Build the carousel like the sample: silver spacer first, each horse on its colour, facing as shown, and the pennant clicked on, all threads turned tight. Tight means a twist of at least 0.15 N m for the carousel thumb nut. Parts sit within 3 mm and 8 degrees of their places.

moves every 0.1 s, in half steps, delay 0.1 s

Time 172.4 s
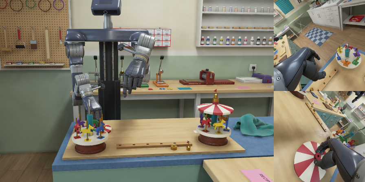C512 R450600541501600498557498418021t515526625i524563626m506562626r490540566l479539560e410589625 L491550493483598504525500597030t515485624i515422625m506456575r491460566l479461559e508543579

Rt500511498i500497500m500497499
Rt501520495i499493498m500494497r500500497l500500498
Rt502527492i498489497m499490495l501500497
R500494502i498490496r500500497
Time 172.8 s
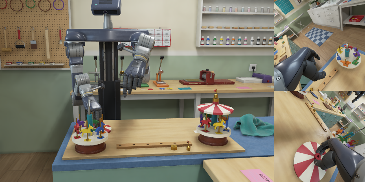C512 R450600541501600498557498418018t515527625i524561625m506560626r490540565l478539559e410589625 L491550493483598504525500597030t515485624i515422625m506456575r491460566l479461559e508543579

R500486502r500500497l501501497
R500472500i498489496m500490495r500500497
R500458498i498488496r500500497l500500498
R501440488r500500497l500500498
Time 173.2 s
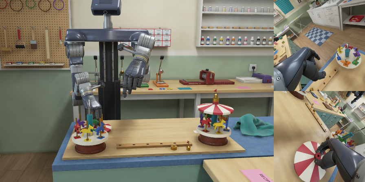C512 R450599541501600498557498418016t515529625i523562625m505560625r490540562l479540556e411589623 L491550492483598504525500597030t515485624i515422625m506456575r491460566l479461559e508543579

R502428478
R501416470r500501498l500501498
R501406466
R501400464
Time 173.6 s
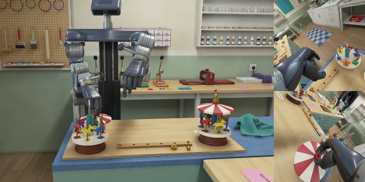C512 R450583536501600498557498418016t515529625i523562625m506560625r491540558l479540553e416584611 L491550493483598504525500597030t515485624i515422625m506456575r491460566l479461559e508543579

R501400464r499501499l500501499
R501402464
R501404462
R504412451r500501499
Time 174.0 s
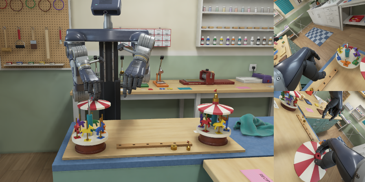C512 R450561528501600498557498418016t515529625i523562625m506560625r490541557l478542552e421572593 L491550493483598504525500597030t515485624i515422625m506456575r491460566l479461559e508543579

R505424439
R506440425
R507452415498500498500
R504468411
